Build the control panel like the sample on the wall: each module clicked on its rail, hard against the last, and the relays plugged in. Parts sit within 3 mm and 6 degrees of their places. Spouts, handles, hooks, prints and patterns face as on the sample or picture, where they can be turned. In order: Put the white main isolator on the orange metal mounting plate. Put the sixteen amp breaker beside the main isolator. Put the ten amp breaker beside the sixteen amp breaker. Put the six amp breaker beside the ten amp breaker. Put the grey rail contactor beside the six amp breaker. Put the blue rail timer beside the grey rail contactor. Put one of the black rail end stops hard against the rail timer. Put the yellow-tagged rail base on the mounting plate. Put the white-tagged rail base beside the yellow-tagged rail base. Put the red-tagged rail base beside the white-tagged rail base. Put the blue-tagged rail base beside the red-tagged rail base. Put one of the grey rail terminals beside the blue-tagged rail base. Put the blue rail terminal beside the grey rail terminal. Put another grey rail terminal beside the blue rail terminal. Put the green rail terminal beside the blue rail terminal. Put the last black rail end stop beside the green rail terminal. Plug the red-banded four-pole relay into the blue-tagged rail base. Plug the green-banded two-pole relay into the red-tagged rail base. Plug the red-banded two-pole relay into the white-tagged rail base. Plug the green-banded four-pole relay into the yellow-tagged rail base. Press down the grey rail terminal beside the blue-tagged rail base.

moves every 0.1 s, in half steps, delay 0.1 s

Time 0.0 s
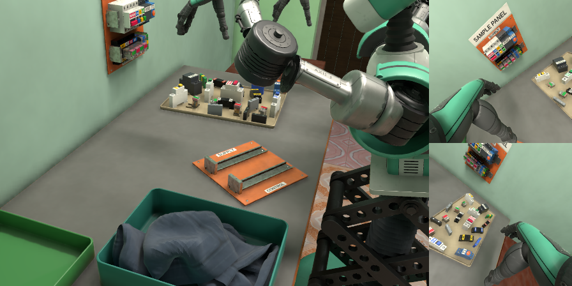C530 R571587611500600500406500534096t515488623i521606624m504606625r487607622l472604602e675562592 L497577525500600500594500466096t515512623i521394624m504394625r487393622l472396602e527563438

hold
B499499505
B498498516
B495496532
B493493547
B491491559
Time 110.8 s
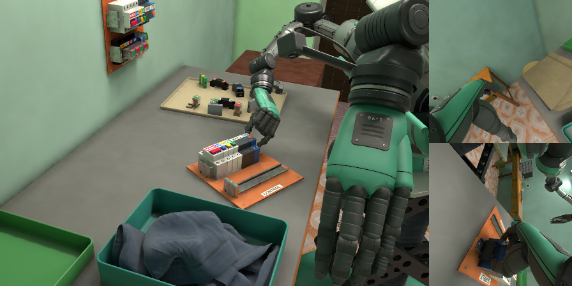C530 R533644502453581464559498419012t516527623i516566624m506543569r490541561l478540556e582584605 L536576334500600500534501594096t515512623i521394624m504394625r487393622l472396602e614578360

R494494497520498477500t499491503i498507503m500500506r500500505l500499504e458472471
R494492497522496473500t499488505i498510506m500500507
R495490495522496473500t499491505i498508505
R495490495522496473500t500501501i500498501r500500502
R494492497520496475500t500506500i501495500e458472457
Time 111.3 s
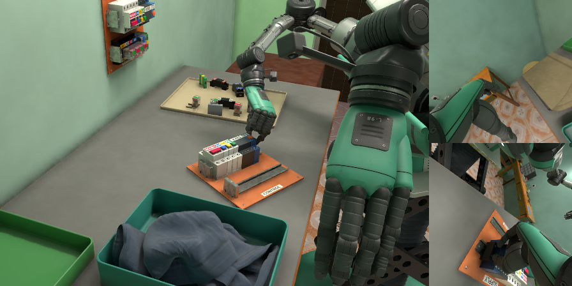C530 R533642501474594479561499421008t515530624i515562626m506543574r490541566l478539559e571578596 L536576334500600499534501594096t515512623i521394624m504394625r487393622l472396602e614578360

R496494497515498482500t500510498i501491498m500500499e471480467
R496494497510498489500t502520494i503482493m500500497r500500497l501500498
R500498500505498495500t500501500i500499500m499500500r500499500l501500500
R500500500502500498500t501505498i501495498m500500499r500500499l501500499
Rt499495502i499505502m500500502r500500502l500500501
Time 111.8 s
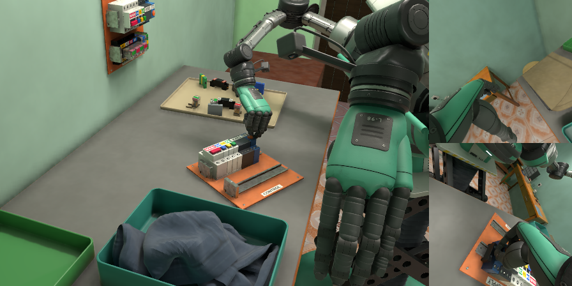C530 R532641501486598488563499422000t515540623i517553624m506543573r490540565l479539559e566575590 L536576334500600500534501594096t515512623i521394624m504394625r487393622l472396602e614578360

Rl500500501
hold
hold
hold
R502508500
R502516498
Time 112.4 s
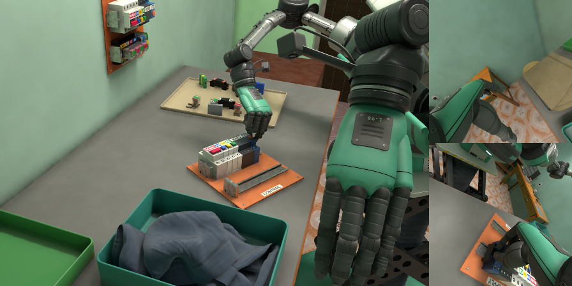C530 R532641501486598488563500422000t515536625i516557625m506543574r490540566l479539560e566575590 L536576334500600500534501594096t515512623i521394624m504394625r487393622l472396602e614578360

R500518498
R500516498
R500516500
R500520500
R500526500
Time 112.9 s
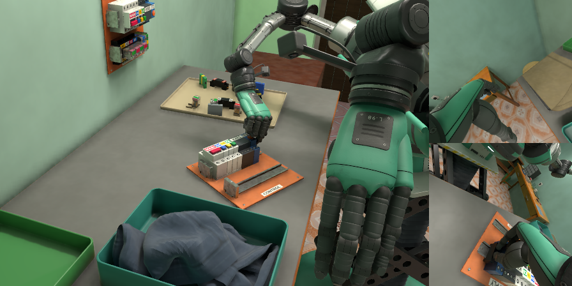C530 R533644501486598488562500422000t514535625i516556625m506543574r490540566l479539560e565576590 L537576334500600499534501594096t515512623i521394624m504394625r487393622l472396602e614578360

R500530502i500502501
R498532502t501502499
R498532502i499503501
Rt501502499
Ri499504501
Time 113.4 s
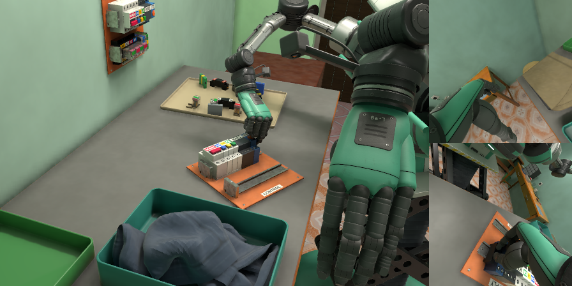C530 R533645501485598488562500422000t514534624i516555625m506543574r490540566l479539560e565577590 L537576334500600500534501594096t515512623i521394624m504394625r487393622l472396602e614578360

Rt501504500
Rt501504499i500499500
Rt501506499i500498500m500500499r500500499l500500499
R500520502t501498500i500504501
R497508504t501486500i499517501e498498498
R498496502t501477501i499522501m500500501r500500501l500500501e500492498
R500486502t500475500i499526500r500500501e502494500
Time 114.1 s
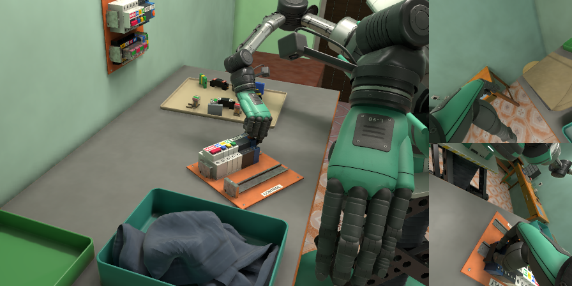C530 R532645501486598488563500422014t516526624i516566625m506544574r490540565l479539559e565576590 L536577334500600500534500594096t515512623i521394624m504394625r487393622l472396602e614578360

R502480500t499480499i499520499e504494503
R502482500t499488498i499508499e504494503
R500488500t500498500i500502500e502494500
R500496500t500503501i500498501e500494498
Rt500505501
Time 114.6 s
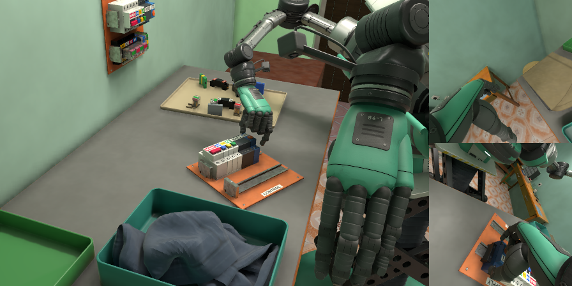C530 R533641501486598488563500422040t515508624i515583625m506543575r490540566l478539560e566575590 L536576334500600500534501594096t515512623i521394624m504394625r487393622l472396602e614578360

hold
hold
hold
R502504502490500511500
R506508503482500522500
R507512505478500525500
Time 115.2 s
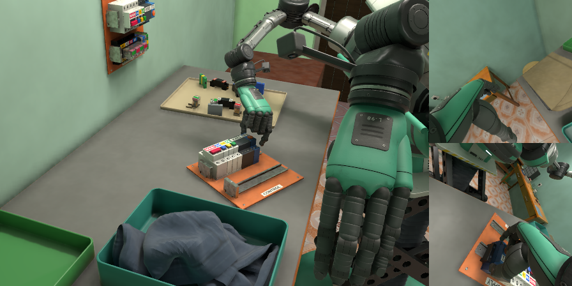C530 R533642501481597484562499422037t515511624i515582626m506543575r490540566l478539560e569576594 L536577334500600500534500594096t515512623i521394624m504394625r487393622l472396602e614578360

R507516505478500527500
R505524505475500528500
R506526503478500527500
R504524501485500518500
R502522500t500502500i500497500m500500499l500500499
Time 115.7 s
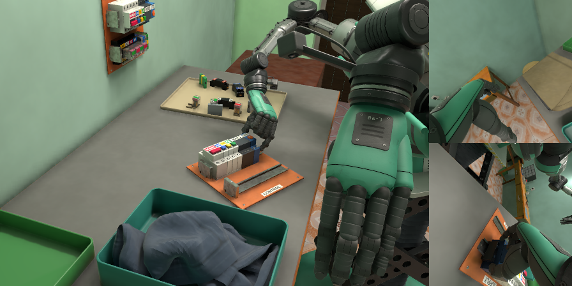C530 R533647501458584466562499422037t515511625i515582626m506543575r490540566l478539560e579584603 L536576334500600500534500594096t515512623i521394624m504394625r487393622l472396602e614578360

R500514500t500506499i501493499m500500497r500500498l501500498
Rt500509499i501490499r500500497l501500497
Rt500499500i500503500m500500501r499500500l500500501
R500500500t499496500i499506500m500500502r500500501
Rt499495500i499507500r500500502l500500502
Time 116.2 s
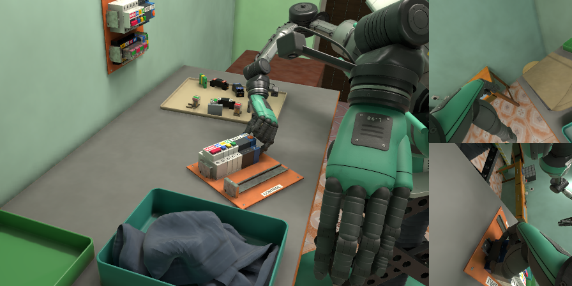C530 R533649501457583465562499422031t516514624i515578625m506543573r490540565l479539559e579585603 L536576334500600500534501594096t515512623i521394624m504394625r487393622l472396602e614578360

Rt499499500i500496500
Ri500495500
hold
Ri500495500
Ri500495500
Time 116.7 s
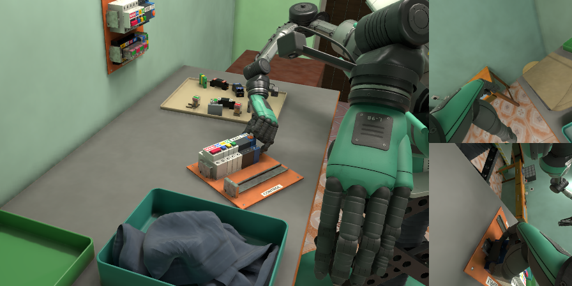C530 R533649501457583465563499422033t515512624i515576626m506544574r490540566l479539560e579585603 L536576334500600500534501594096t515512623i521394624m504394625r487393622l472396602e614578360

Ri500499500
Rt500505500i500496500m500500499r500500499l500500499
Rm500500497r500500497l500500497
Rt500506500i501495499
Rt500505500i501494499m500500497r500500497
Rm500500497r500501498l501501498
Rr500501498
Rm500500498
Rl500500499
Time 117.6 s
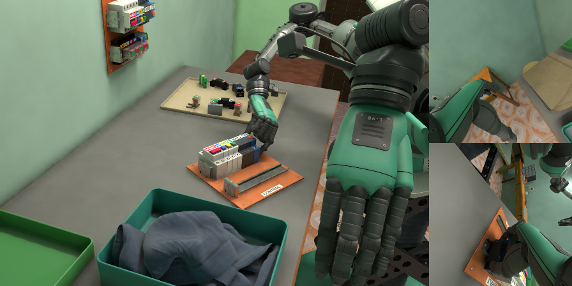C530 R533649501457583465562499422029t516515625i515575625m506544569r490541561l479540556e579585603 L536576334500600500534501594096t515512623i521394624m504394625r487393622l472396602e614578360

R500496500
R500494500
R500494500
R500492500
hold
hold
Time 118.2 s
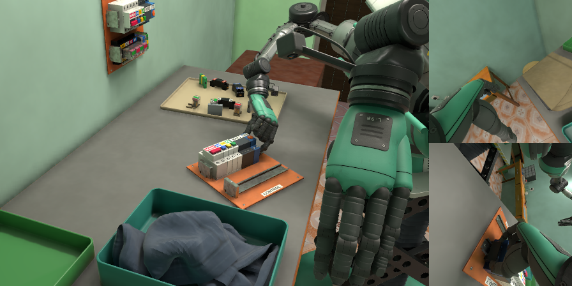C530 R533648501457583465562499422029t516515625i516575625m506544568r490541561l479540555e579585603 L536576334500600500534500594096t515512623i521394624m504394625r487393622l472396602e614578360

hold
Rt499502500i500497500
Rt500501500i500499500
Rt500499500i500501500
Rt500498500i500502500
Rt500497500i500502500
Rt500497500i500503500
Rt500496500i500504500
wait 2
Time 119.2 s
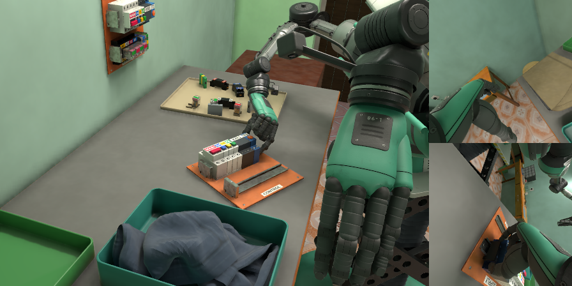C530 R533648501457583465563499422037t517510625i516581626m506544568r490541561l479540555e579585603 L536576334500600500534501594096t515512623i521394624m504394625r487393622l472396602e614578360

hold
R500496500t500501500e498490498
R500484500i500501500m500500502r500500502l500500502
R500472500t499501500i499501500m500500504l500499502
R502470500l500500502
R502474500r500500502l500500501
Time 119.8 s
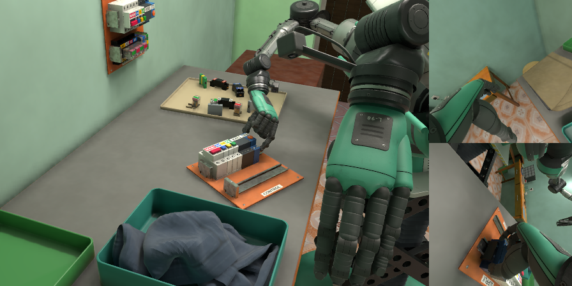C530 R533644501457583465563499422037t516511625i516582626m506543571r490541563l478539557e580583603 L536576334500600500534501594096t515512623i521394624m504394625r487393622l472396602e614578360

R500486500
Rm500500501l500500501
Rr500500501
Rm500500502r500500501l500500501
R501496504t499495500i500505500l501500501
R502486512502502498500t499490500i500511500r500500501
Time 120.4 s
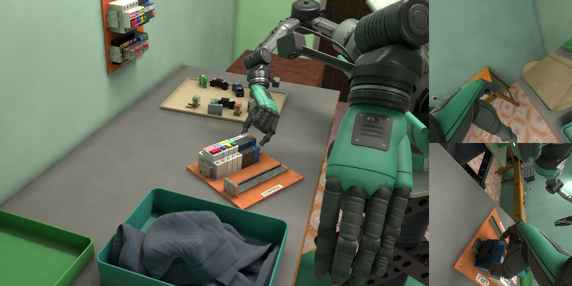C530 R533641501457583465563499422037t516511625i515582626m506544574r490541565l478540558e580583604 L536576334500600500534500594096t515512623i521394624m504394625r487393622l472396602e614578360

R502476527505504495500t499485500i500515500
R504474551507508491500
R506478576510514485500
R507484596513516482500l500499501
R509490611515518480500
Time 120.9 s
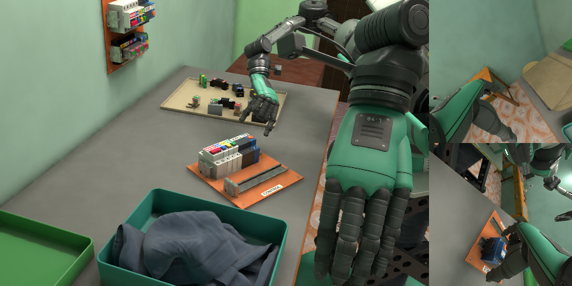C530 R535636515462589473556499417060t514495625i515598626m506544574r490541566l479540559e592585609 L536576334500600500534500594096t515512623i521394624m504394625r487393622l472396602e614578360

R508494619516520478500
R508496619514520476500
R508498619512520474500
R510500619512520474500
R509500621512520474500
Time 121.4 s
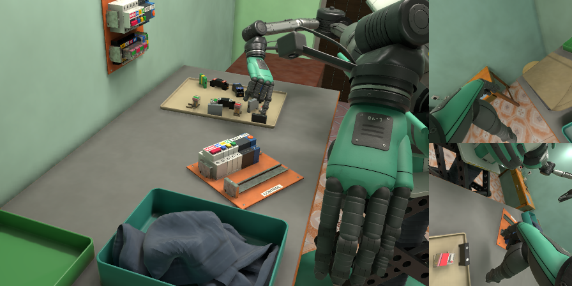C530 R538635547479597489541498409061t515495625i515598626m506544574r490541566l479539560e607591614 L536576334500600500534500594096t515512623i521394624m504394625r487393622l472396602e614578360

R507500621512518474500
R507500621512518474500
R508504619510520473500e508508499
R508508619508520473500e500506498
R507514612508518475500e492500497
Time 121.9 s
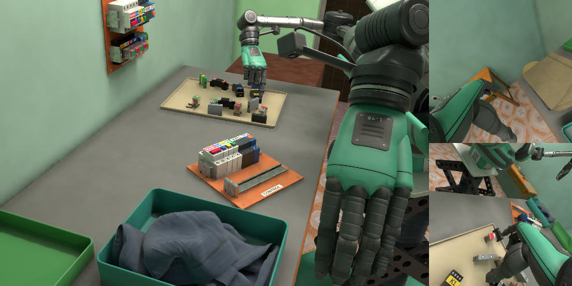C530 R541636579501600499523498403061t515495625i515598626m506544574r490541566l479539560e612593614 L536577334500600500534500594096t515512623i521394624m504394625r487393622l472396602e614579360

R505520596505514479500e488494498
R505528574504512485500
R503530545504506490500
R501524520503502494500
R499514506
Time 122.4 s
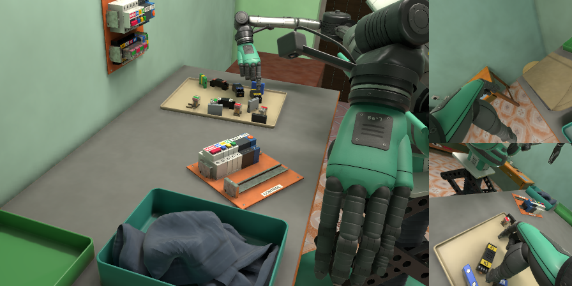C530 R543642599516599500513498401061t515495625i515598626m506544574r490541566l479539560e609592614 L536576334500600499534501594096t515512623i521394624m504394625r487393622l472396602e614578360

R500504502
hold
hold
hold
R500520500t500503500i500496500
R500540500t500504500
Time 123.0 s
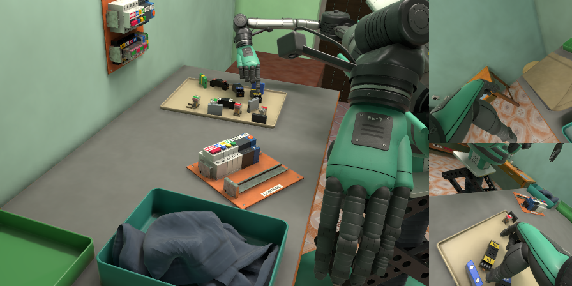C530 R543644600517599501513499401060t515495625i515598626m506544574r490541566l479539560e609592614 L536576334500600500534501594096t515512623i521394624m504394625r487393622l472396602e614578360

R500544500
R500536500t500503500i500497500
R502522500t500503500i500496500
Rt500503500
Rt500503500i500497500
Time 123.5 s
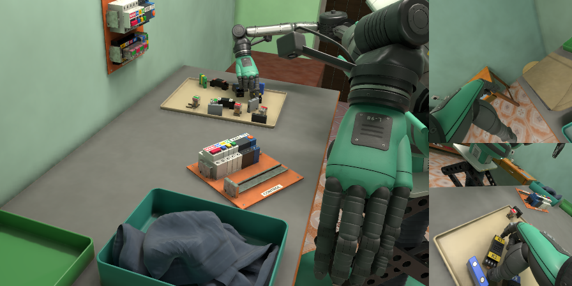C530 R543653600517599501513499401051t515501625i515591626m506544574r490541566l479539560e608592614 L536576334500600500534501594096t515512623i521394624m504394625r487393622l472396602e614578360

Rt500503500i500496500
hold
Rt500503500i500496500
R500496500t500501500i500498500
R500484500t500506500i500493500m500500498r500500498l500501498
R500464500t501512500i501488500m500500497r500500497l501500497
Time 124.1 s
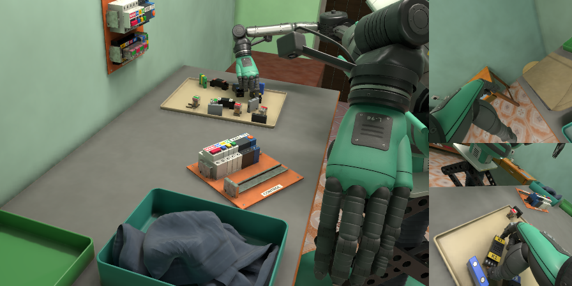C530 R543651600517599501513499401047t515504625i515588626m506544574r490541566l479539560e608592614 L536576334500600500534501594096t515512623i521394624m504394625r487393622l472396602e614578360

R500438498
R499418494502504500500t501514500i501487500m500500497r500500497l501500497
R488406474502516500500m500500497r500500497
R478406448500530500500t500513500m500500497l500500497
R468430418500546500500m500500497r499500497l500500498
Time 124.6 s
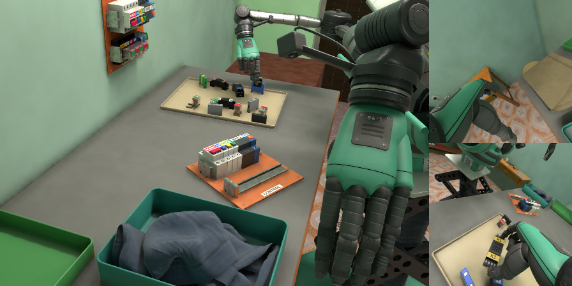C530 R541630594516599500501500400045t515505625i515587626m506544569r491540561l479539555e610591614 L536576334500600499534501594096t515512623i521394624m504394625r487393622l472396602e614578360

R462460397500558500500
R460482384500564500500m500500497r500501497l500501498e510508500
R460496380498568502500e508510499
R464500379498568502500m500500497r500501498l500501498e504504499
R469500378498568502500e494496497
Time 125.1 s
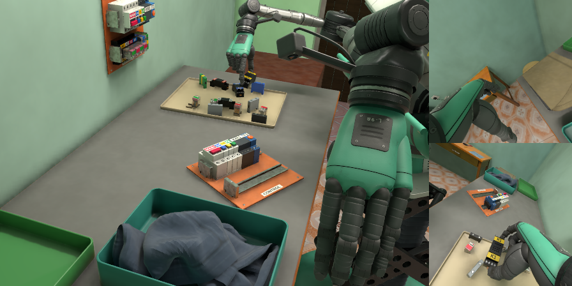C530 R530625564515599492446501416045t515505625i515587626m506544565r490541558l479540552e611592614 L536576334500600500534501594096t515512623i521394624m504394625r487393622l472396602e614579360

R471500376499568504500
R475502377499568504500m500501498r500501499l500501499
R479502379498566502500
R482500382498564502500e422456482
R486500382499564504500e398438464 Le506492501
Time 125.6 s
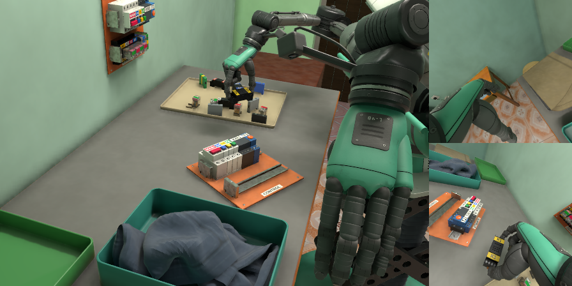C530 R523625531508599485407501462046t515505625i515587626m506545562r490542556l478541551e598585611 L536576334500600499534501594096t515512623i521394624m504394625r487393622l472396602e614578360

R489500379499564504500e378426438 Le498502500
R493504377500566502500e363422407
R492502373500568502500e358426372
R496498372498568502500e371434342
R502500373498568502500e393450321
